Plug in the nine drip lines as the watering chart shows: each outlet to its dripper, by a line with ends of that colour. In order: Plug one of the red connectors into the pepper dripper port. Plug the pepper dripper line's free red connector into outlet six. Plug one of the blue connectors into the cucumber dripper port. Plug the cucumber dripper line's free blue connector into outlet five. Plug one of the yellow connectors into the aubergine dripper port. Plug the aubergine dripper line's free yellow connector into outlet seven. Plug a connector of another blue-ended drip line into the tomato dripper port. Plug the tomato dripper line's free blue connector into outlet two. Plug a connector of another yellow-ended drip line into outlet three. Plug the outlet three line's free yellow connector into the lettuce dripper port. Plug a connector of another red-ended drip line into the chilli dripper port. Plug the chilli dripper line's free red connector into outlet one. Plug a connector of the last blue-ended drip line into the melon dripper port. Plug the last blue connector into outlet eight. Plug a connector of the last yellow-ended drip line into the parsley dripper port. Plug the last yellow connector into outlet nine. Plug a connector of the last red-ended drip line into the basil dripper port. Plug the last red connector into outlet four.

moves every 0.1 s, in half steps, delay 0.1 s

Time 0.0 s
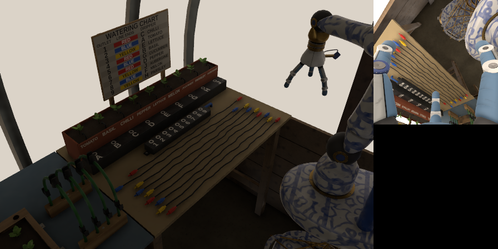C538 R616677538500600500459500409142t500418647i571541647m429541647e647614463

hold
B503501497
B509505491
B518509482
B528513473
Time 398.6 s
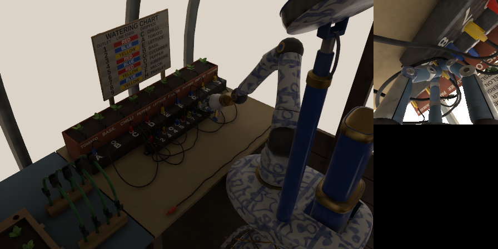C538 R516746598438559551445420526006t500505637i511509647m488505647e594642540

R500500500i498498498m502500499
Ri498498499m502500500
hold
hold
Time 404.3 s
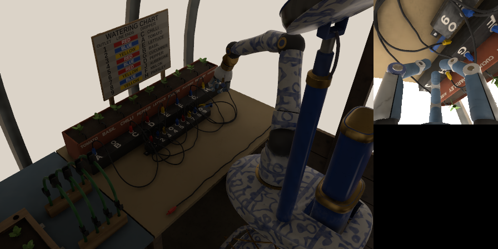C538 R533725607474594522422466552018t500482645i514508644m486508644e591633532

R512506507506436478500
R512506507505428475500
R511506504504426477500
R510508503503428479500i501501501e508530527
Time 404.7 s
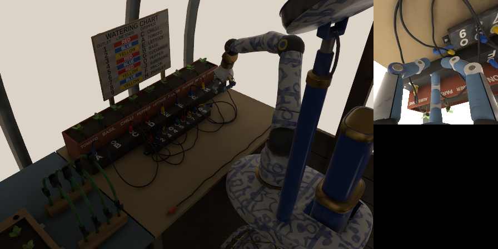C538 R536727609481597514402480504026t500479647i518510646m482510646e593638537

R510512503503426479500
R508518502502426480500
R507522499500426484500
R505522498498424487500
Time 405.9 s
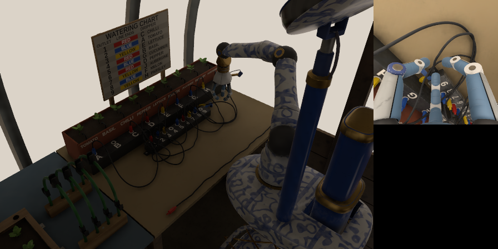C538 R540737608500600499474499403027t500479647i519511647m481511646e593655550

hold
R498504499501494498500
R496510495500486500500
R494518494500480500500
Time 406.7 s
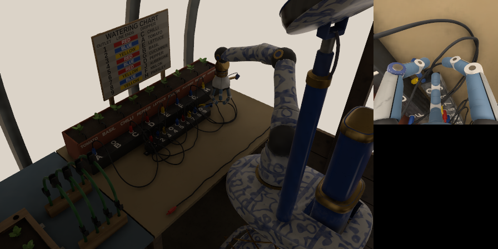C538 R538743607500600500491500400027t500479647i519511647m481511646e593657551

R500512500
R500508500
hold
hold
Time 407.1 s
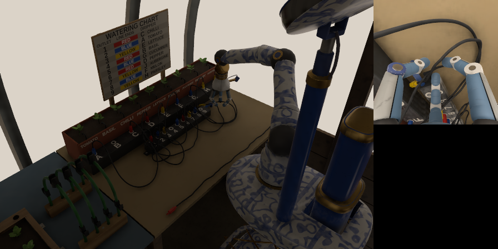C538 R538745607500600500491500400027t500479647i519511647m481511646e593658552

R500498500
Rt500503500i497498500m502499501
Rt500505500i495497500m504498501
Rt500505500m504498500
Rt500505500i495497500m505497500
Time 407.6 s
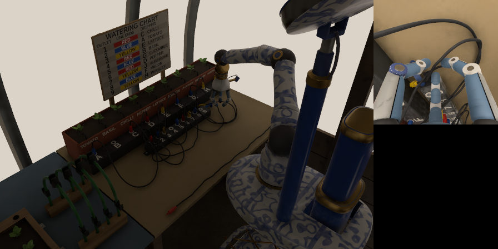C538 R538745607500600500491500400021t500482647i516509647m483510647e593658552

Rt500505500i495497500m505497500
Rt500505500i495497500m505497500
Rt500505500i495497500m505497500
Rt500505500i494497500m506497500
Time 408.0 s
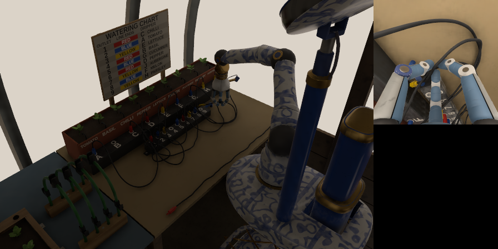C538 R538745607500600500491500400009t500488647i511506647m489507647e593658552

Rt500505500i494497500m505497500
Rt500506499i494497499m506496499
Rt500507499i493496498m507495498
Rt500503499i493495498m508495498
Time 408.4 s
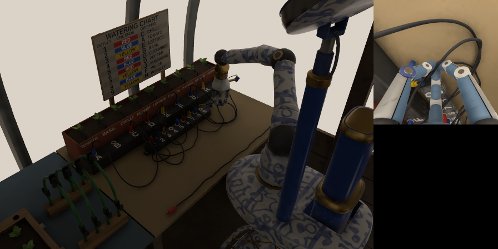C538 R538745607500600500491500400001t500492648i507505648m492505648e593658552

Rt500504498i494496497m506496497
Rt500509495i488492492m512492492
Rt500514493i483490489m517490489
Rt500514492i483489488m518490488
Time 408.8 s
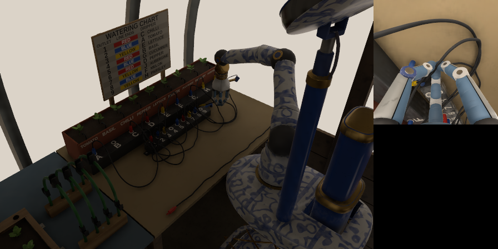C538 R538745607500600500491500400000t500493647i505503648m494504648e593658552

Rt500514493m517490489
hold
hold
hold
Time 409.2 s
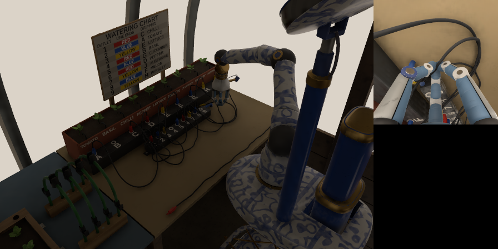C538 R538745607500600500491500400000t500494647i505504648m494504648e593658552

hold
hold
hold
hold
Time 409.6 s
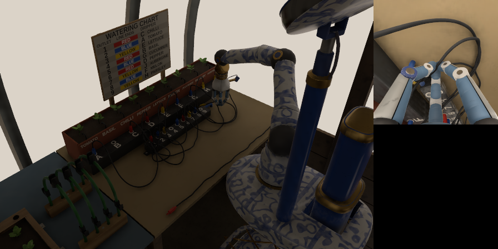C538 R538745607500600500491500400000t500494647i505504648m494504648e593658552

hold
hold
hold
hold
hold
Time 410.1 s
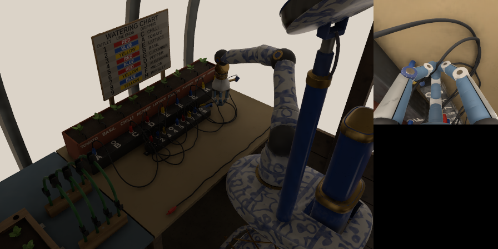C538 R538745607500600500491500400000t500494647i505504648m494504648e593658552

Rt500511494i485490490m515491490
Rt500503496i495496494m506496494
Rt500493499i505502498m496502498
Rt500490500i509504499m492504499
Rt500490501i510504500m492505500
Rt500495501i506503501
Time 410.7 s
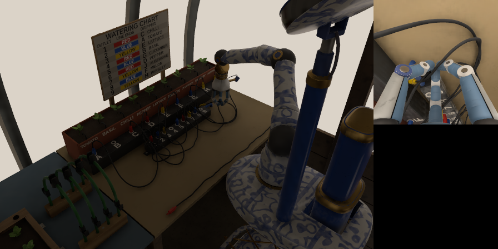C538 R538745607500600500491500400008t500487646i510506646m490506646e593658552

Rm498502500
hold
hold
R500498500
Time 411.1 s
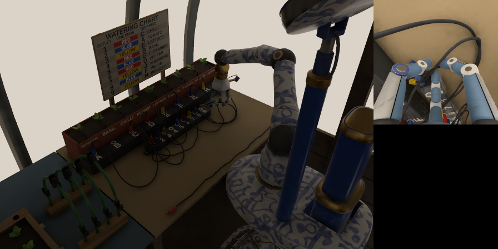C538 R538745607500600500491500400017t500484647i514508647m486508646e593658552

R500496500
R500492500
R500492500
hold
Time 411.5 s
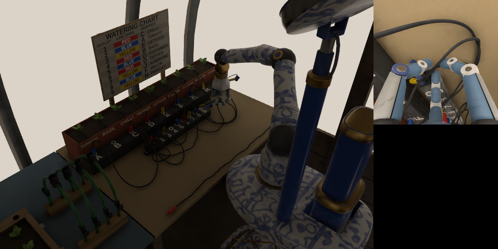C538 R538744607500600500491500400017t500484647i514508647m486508646e593658551

R501498498
hold
hold
hold
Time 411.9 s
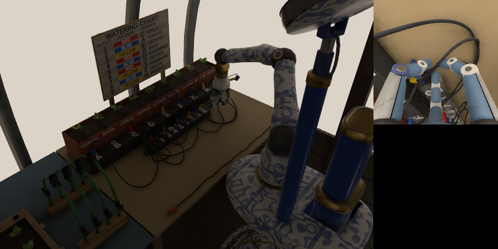C538 R539744607500600500491500400017t500484647i514508647m486508646e593658551

Rt500506499i495497499m504497500
hold
Rt500506500i495497500
Rt500504500i496498500m504498500
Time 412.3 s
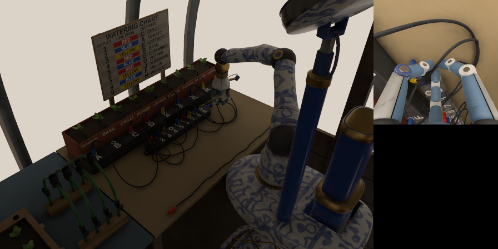C538 R539744607500600500491500400009t500488646i511506647m489507647e593658551

Rt500505500i495497500m504497500
Rt500506500i494496499m505497500
Rt500507499i493496498m506496499
Rt500502498i496497498m508496498
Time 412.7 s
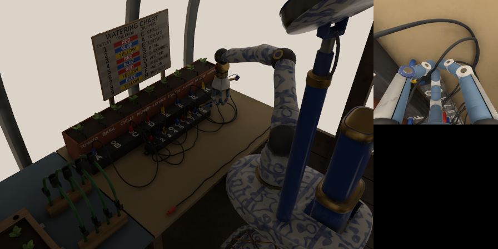C538 R539744607500600500491500400007t500490649i510506649m489506649e593658551

Rt500507496i491494495m508495495
Rt500512494i486491492m513492492
Rt500516493i482489489m517490489
Rt500515493i482489489
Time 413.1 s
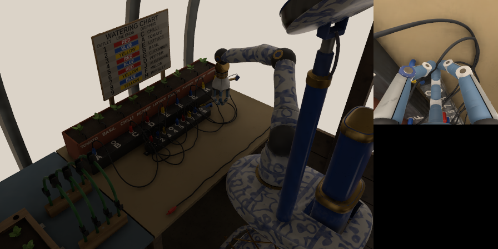C538 R539744607500600500491500400002t500492647i508506648m492505647e593658551

hold
hold
hold
hold
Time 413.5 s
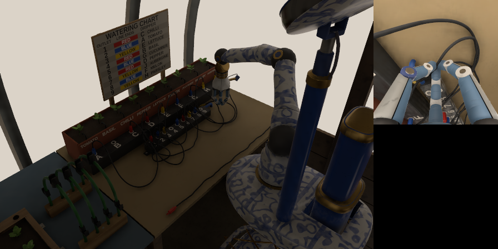C538 R539744607500600500491500400000t500494647i508506648m493505647e593658551

hold
hold
hold
hold
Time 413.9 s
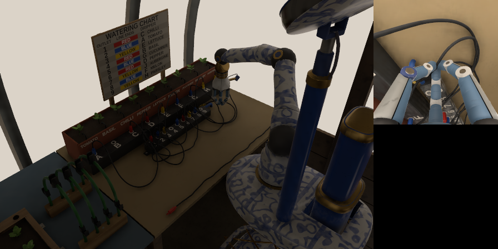C538 R539744607500600500491500400000t500494647i508506648m493505647e593658551

hold
hold
R499492502
R499482502
R501470503500502500500
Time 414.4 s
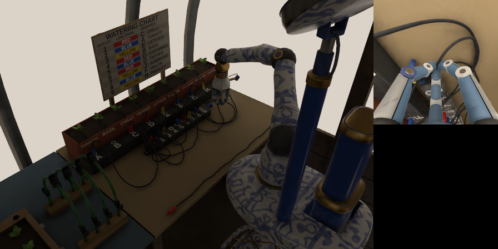C538 R539743607500600500491500400000t500494647i508506648m493505647e593657551

R502458504500504500500
R503452506500506500500
R505450503500506500500e505486491
R511450501500510500500
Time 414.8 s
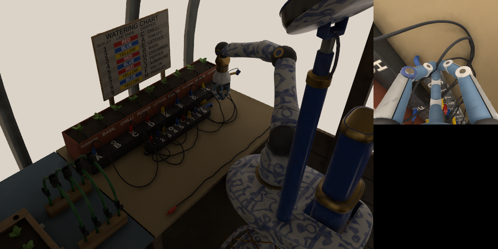C538 R539735608500600500488500401000t500494647i508506648m493505647e592654549

R519450499500516500500
R524452495500520500500
R525456493500520500500
R520468493500516500500
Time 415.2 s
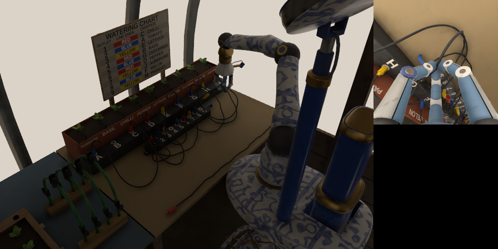C538 R543724608500600500477500403000t500494647i508506648m493505647e594649546

R514480496500510500500
R507490499
R502496501498502499500
hold
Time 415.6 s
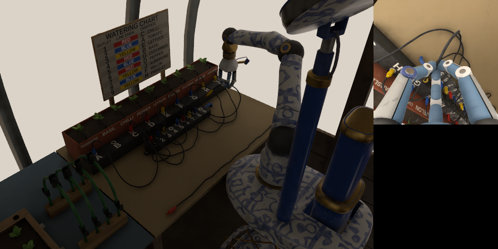C538 R546719607500600500469500405000t500494647i508506648m493505647e596646543

hold
hold
hold
hold
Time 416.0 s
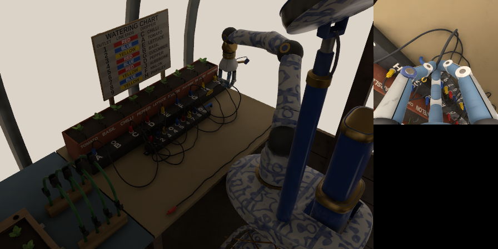C538 R546719607500600500469500405000t500494647i508506648m493505647e596646543

hold
hold
hold
hold
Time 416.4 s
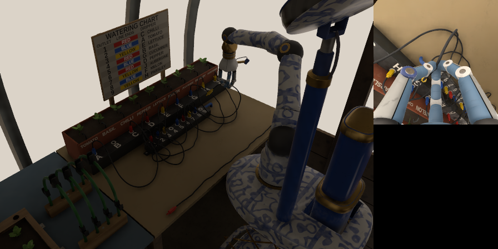C538 R546719607500600500469500405000t500494647i508506648m493505647e596646543

R504498498500508500500
R507496495502518501500
R511494493502530501500
R515490490500540500500
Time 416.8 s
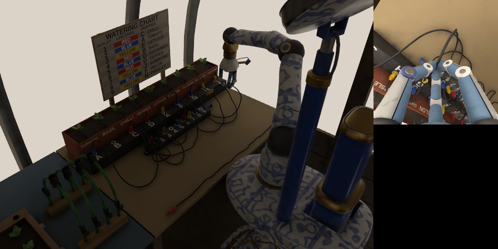C538 R547718606500600500460500408000t500494647i508506648m493505647e596645542

R519488483500552500500
R522488478500560500500
R519488474500564500500e507474472
R516490472500564500500
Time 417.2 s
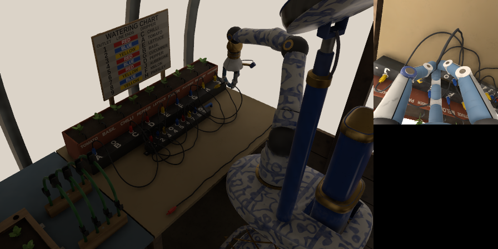C538 R551716602500600500426500433000t500494647i508506648m494505647e597639537

R513490468500564500500
R513490466498562499500
R513490466497562501500
R513490466500564500500
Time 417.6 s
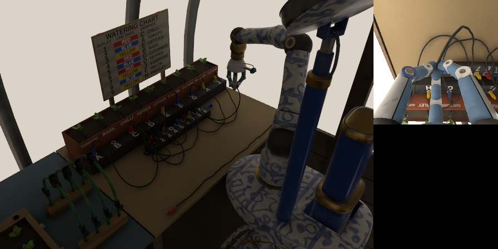C538 R554714595500600500403500476000t500494647i508506648m494505647e597633530

R512490463500564500500
R509490464500564500500
R505492464498562499500
R498494460497562501500e487478465
